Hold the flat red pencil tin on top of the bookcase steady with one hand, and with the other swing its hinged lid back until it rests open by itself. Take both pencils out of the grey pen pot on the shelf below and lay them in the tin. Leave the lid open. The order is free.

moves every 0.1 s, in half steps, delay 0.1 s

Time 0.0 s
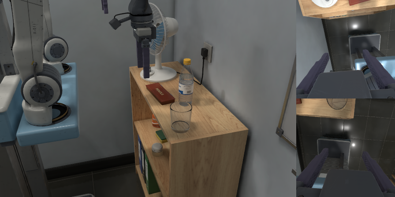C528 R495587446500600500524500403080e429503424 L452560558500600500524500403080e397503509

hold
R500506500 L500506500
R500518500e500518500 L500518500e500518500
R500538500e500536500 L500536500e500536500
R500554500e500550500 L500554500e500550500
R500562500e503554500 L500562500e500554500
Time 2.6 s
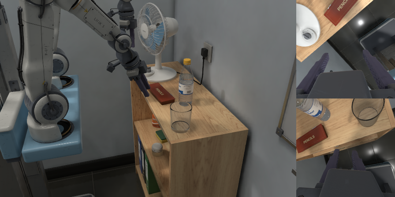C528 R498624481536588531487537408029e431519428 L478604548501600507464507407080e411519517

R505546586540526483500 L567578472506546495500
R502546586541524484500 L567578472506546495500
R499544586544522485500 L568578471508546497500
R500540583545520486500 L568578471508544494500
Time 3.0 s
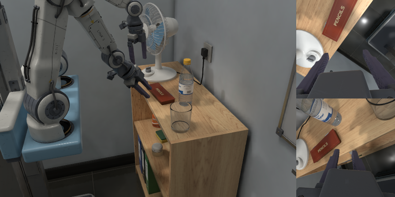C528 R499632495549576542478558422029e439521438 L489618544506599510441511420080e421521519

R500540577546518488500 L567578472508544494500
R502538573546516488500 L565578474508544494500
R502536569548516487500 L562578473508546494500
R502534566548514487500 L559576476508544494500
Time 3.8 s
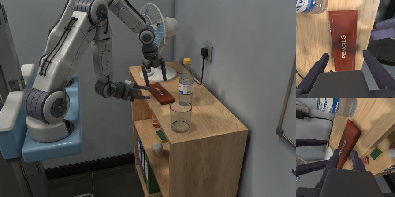C528 R500644518568540562477591467029e454544473 L509642536517598513412521458080e443531519

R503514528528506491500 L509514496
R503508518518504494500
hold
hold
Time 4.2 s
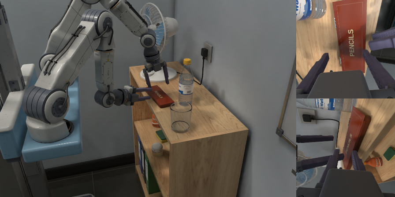C528 R501647523572526565481597482029e456557483 L511645535518597514410522463080e446532519

hold
hold
R492498486500506500500 L498504481496502498500
R487498472500514500500 L498510464493502498500
R480496463500520500500 L498518457492502496500
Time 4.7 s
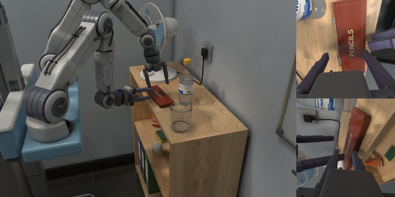C528 R500647522573526564480597483029e454557484 L511645534519597512410522463080e446532518

R481496462500522500500 L500524463493502498500
R486498471500518500500 L503530478
L506534491
L506534498
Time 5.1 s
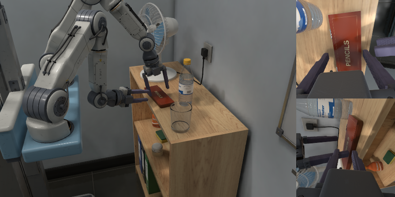C528 R497646517579526556479597485029e449556486 L511648528520598509410522463080e448533517

R499500498 L506532501
L504530502
L501528502
L501520502
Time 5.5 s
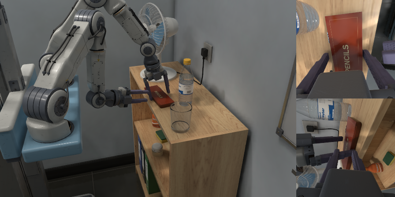C528 R497646516580526554478597485029e448556487 L512654528520598509410522463080e451536518

hold
hold
L500514500500500497500
hold
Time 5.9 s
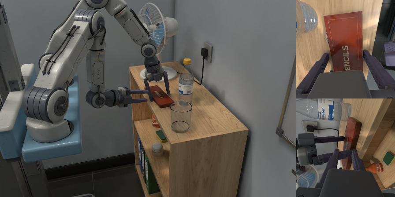C528 R497646516580526554479597486029e448557487 L512655528519598508409520463080e452537518

hold
hold
L500512500502500496482
hold
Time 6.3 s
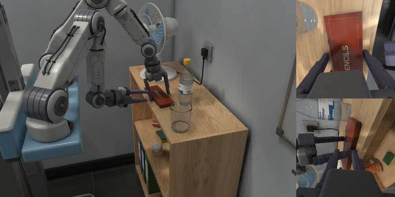C528 R497646516580526554479597486029e448557487 L512655528518598508409520463077e452537518

hold
hold
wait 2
R504504502 L505504504
R506506505 L501498504501502494500
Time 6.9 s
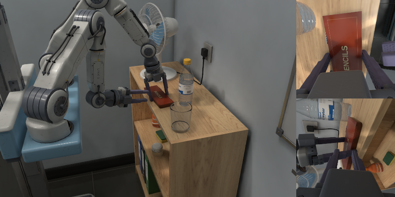C528 R497646516580526554479597486029e448556487 L511655528518598508409519463072e452537518

R510508507 L499496508501508494500
R510508507 L498498514502516496500
R510508507 L496498515502520499500
R509510506 L498500517500520500500
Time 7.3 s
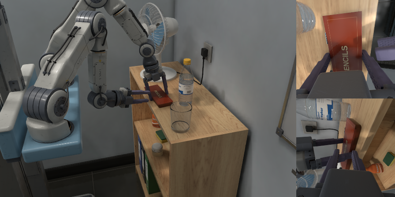C528 R499648517580526554478597486029e450558487 L511655529521598507407522470072e451536519

R510510507 L498502511500514500500
R510508507 L499506506
R510508507 L500510503
R509510506 L500514503
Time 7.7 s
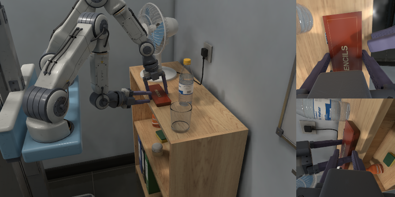C528 R500649518580526554479597486029e451559488 L511655531521598506406521475072e451536520

R509510506
R509510506
R506506505
hold
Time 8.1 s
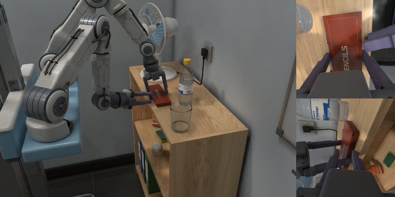C528 R502650519580526554479597486029e453561488 L511655531520598505405521475072e451536520

hold
hold
R506504501500498500500 L498516501
R510508500 L498518501
R513508500 L500520500
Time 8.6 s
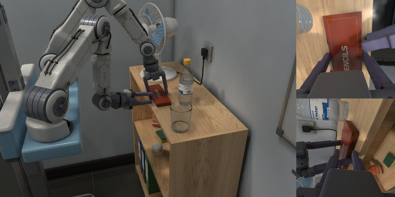C528 R502651519580526555479597485029e453561488 L511655531520598505405521475072e451536520

R514506502 L500522500
R515504504 L501526502
R516504505 L501528502
R515502504 L500530500
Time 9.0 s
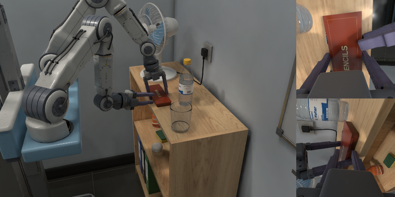C528 R504651520579526555479597485028e455562487 L511655531519598505405520475072e452537520

R512498503 L500532500
R510492503 L500534500
R508488501 L500536500
R508484501
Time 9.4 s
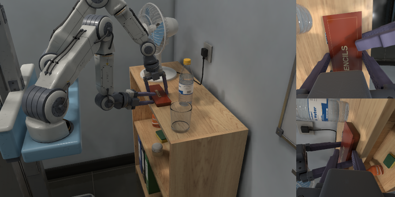C528 R505651520579527555478596485030e455561487 L511655531519598505405519475072e452537520

R510480503
R510478503
R510474503
R510468503
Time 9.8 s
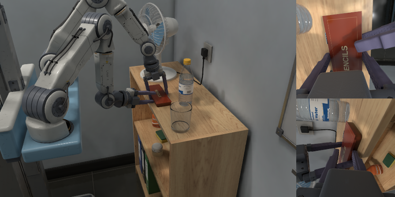C528 R505650520578529555476596484031e455558485 L511655531519598505405519475072e452537520

R510464503
hold
hold
hold
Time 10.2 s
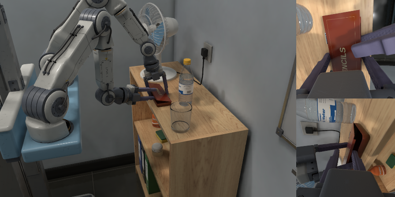C528 R506645520579526555478596485029e454555483 L511655531519598505405520475072e452537520

hold
hold
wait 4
R512490503 L498532501
R522476503 L498528501
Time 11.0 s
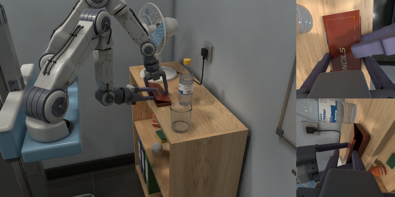C528 R506645520579526555479597485029e455555483 L511655531519598505405520475072e452537520

R537464502 L498524501
R543460500 L498520501
R550462500 L498516501
R550466500 L498514501
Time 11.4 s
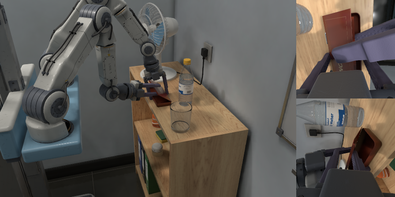C528 R512639520579526555479597485029e457550477 L511655531519598505405520475072e452537520

R537478500 L498512501
hold
hold
R503500500
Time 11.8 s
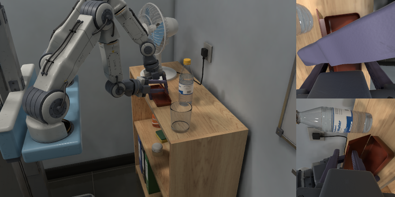C528 R517636520579526555479597485029e458547474 L511655531520598505405521475072e452537520

hold
hold
L497512500500500497510
L497508500
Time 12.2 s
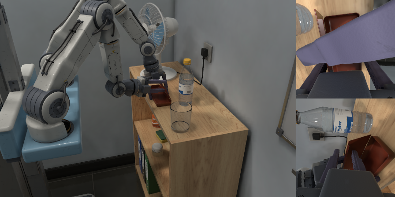C528 R517636520579526555479597485029e459547474 L512655531521598505406522475079e452536520

L492506499
L492498499
L492490499
L497474500
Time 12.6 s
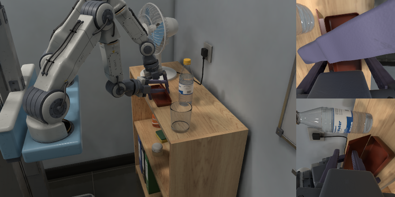C528 R517636520579526555479597485029e459548474 L511655531521598505405521475080e451536520

L508460501
L526462505
L546472511
L552496513
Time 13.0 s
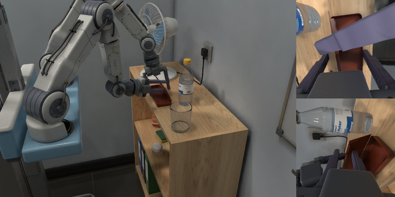C528 R517636520579526555479597485029e459547474 L513649531521598505406522475080e448534520

L552516513
L541528512
L529532508
L515532504
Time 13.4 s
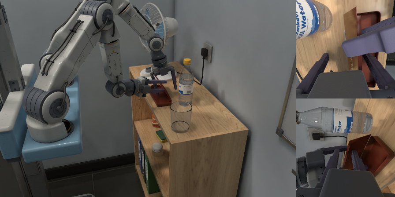C528 R517636520579526555479597485029e459547474 L521651533521598505406522475080e454538521

R503500500 L507530502
R517498502 L503522500
R534496502
R546498505
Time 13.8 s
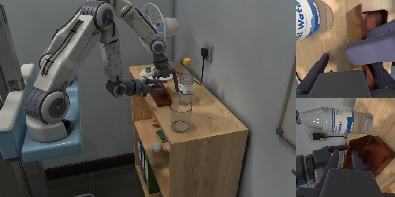C528 R518636521579526555479597485029e459547474 L523654534521598505406522475080e457541522

R549500508
R543502510
R536506508
R524506505
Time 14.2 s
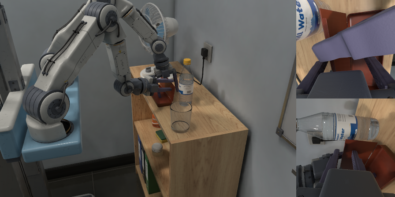C528 R526636522579526555479597485029e463549472 L523654534520598505405521475080e457541522

R515504504
R508502501
R507502502
hold
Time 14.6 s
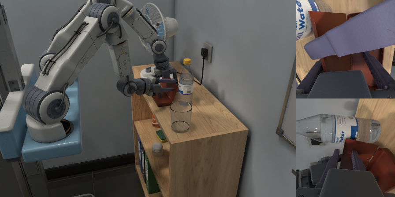C528 R528636522579526555479597485029e464549472 L523654534520598505405521475079e457541522

hold
hold
R486496495
R466490488 L496514501
R442480473 L494500499
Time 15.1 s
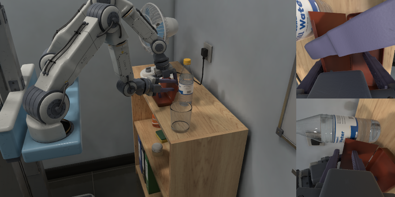C528 R527636522579526555479597485029e464549472 L523654534520598505406521475079e457541522

R427476460499498498500 L492484499
R420486457490496497500 L490458497
R417502462481492494500 L488428497
R418526477470486490500 L479404496
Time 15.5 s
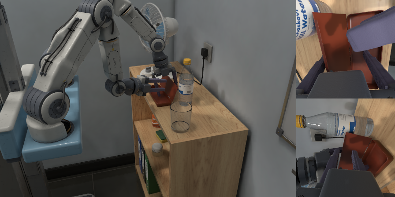C528 R515633516579527555480596482029e458544470 L522650534521598505406522475080e455540521

R422546486463482488500 L468396494502498499500
R427560492460480487500 L441414494502492496500
R431568494460480487500 L410446497502484496500
R439574496459480486500 L387490500502480496500
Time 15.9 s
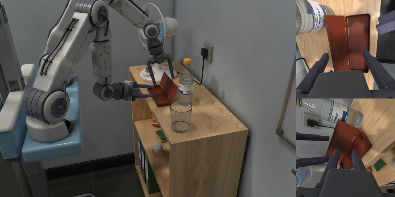C528 R502640513575533557489592461029e454545475 L515635533522597507407523473080e444531519

R446580495459480486500 L378526501500478500460
R459584496459480486500 L378554501500478503460
R471588494459480486500 L382572503498480507464
R485590496459480486500 L390584503496480508500
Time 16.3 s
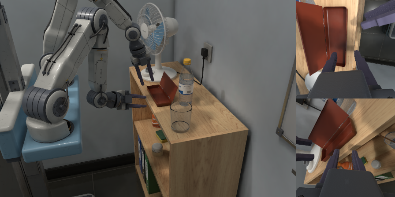C528 R493656513571541557503579438029e452556485 L493640533521597510411523460029e431524518

R498592497460480483500 L398596501493482508500
R510594497458482481500 L413608500491482504500
R524594499459484478500 L433616500487484500500
R540594500460486477500 L462622499484486492500
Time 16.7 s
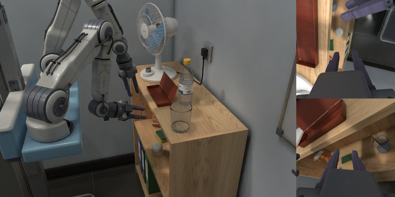C528 R494671512570547554518561423029e456569491 L478658533518598507415519450029e438528522

R551594502462486476500 L485624496478488484500
R562594503462488476500 L504618492475492476500
R568594504461488474500 L515608486473492470500
R572592506462488473500 L520594483475492466500
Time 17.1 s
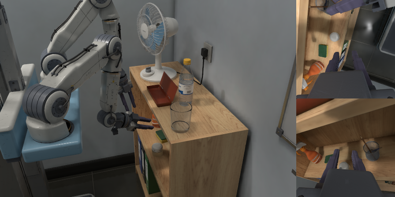C528 R504687513573548548532539413029e463584492 L477678533528596496421521443029e455543534

R574590505462488473500 L520580483476492461500
R576588505462488473500 L520568483476492458500
R579588506462488473500 L518558484478492457500
R580586507462488473500 L518550484479490456500
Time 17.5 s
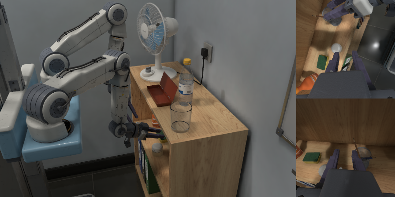C528 R515700514577546544541517410029e468595491 L480689530546587486428528437029e464559545

R580584507462488473500 L516546485481490454500
R576578508462488473500 L514544485482488453500
R572570509465488476500 L512542483484488455500
R560556507470490480500 L510540483485488454500
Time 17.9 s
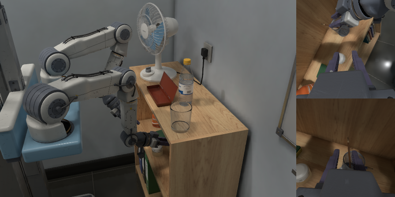C528 R528714515581543540548490413029e473611487 L482697527568571480440538429029e467584559

R548542507478492484500 L508536484486488455500
R528526504 L504534485488488457500
L500530487489488458500
L499524488492490466500
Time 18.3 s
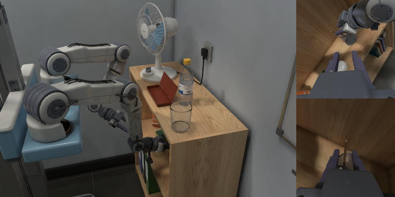C528 R536721516583540538550476417029e475622483 L483704525585550481456545423029e463610565

L498516491494492475500
R500500500 L499508496496496485500
L499504498
L500502500
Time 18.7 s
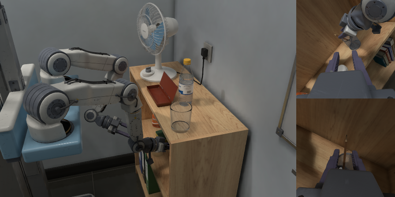C528 R536721516583540538550476417029e475623482 L483706523591537483465548419029e459625565

hold
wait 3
R499498498
hold
hold
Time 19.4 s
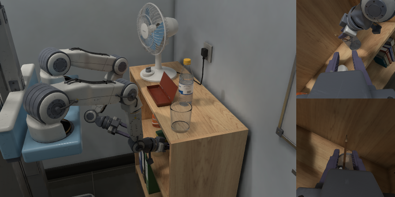C528 R536721516583540538550476417029e475623482 L483707523592536483466548419029e459626565

hold
R515506506
R528514514497500500500
R539520518
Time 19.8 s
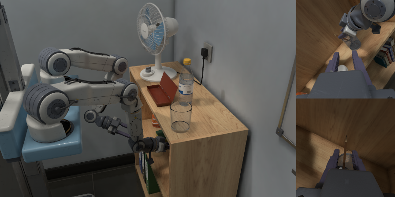C528 R537721517583540538550476417029e475623482 L483707523592536483466548419029e459626565

R542522519
R539518518
R534516515
R527512512
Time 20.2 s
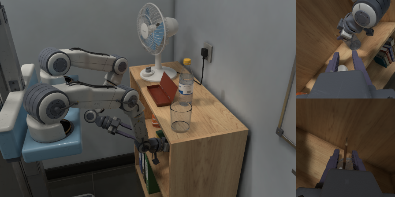C528 R544725520583541538550475417029e475630479 L483707523592536483466548419029e459626565

R523512510
R516508508
hold
hold
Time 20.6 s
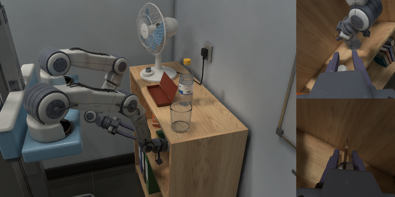C528 R547727522583541538550475417029e475632478 L483707523592536483466548419029e459626565

R500500500500500500471
hold
hold
hold
